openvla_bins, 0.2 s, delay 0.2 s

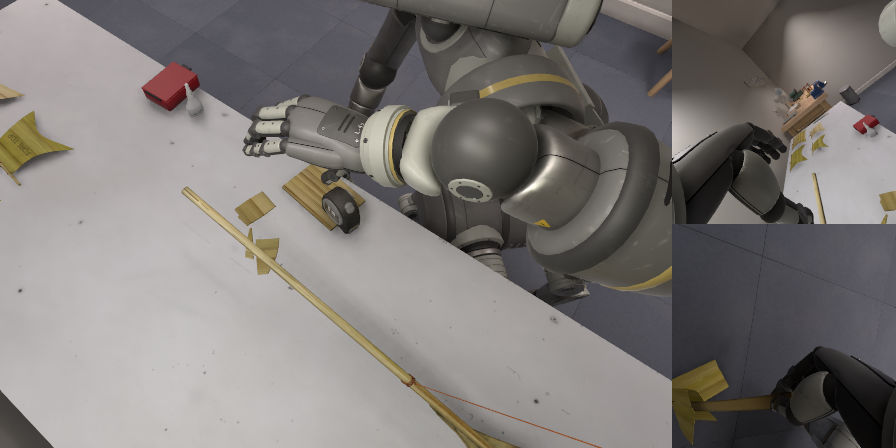R 51 -20 1452, 37 88 28, -7 -28 96, 0, tips 13 34 104, 18 42 105, 3 42 105, -10 38 102, -23 40 92. L -39 -72 468, -42 26 87, 80 56 22, 66, tips 12 0 104, 18 -79 105, 4 -78 106, -11 -79 102, -23 -80 90. Camera 1466, 1 -49 -87

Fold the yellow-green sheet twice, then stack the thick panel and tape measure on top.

129 126 131 124 128 128 0 128 128 128 128 128 128 128 128 128 128 128 128 128 128 128 128 128 128 128 128 128 209 128 128 128 128 128 128 128 128 128 128 128 128 128 128 128
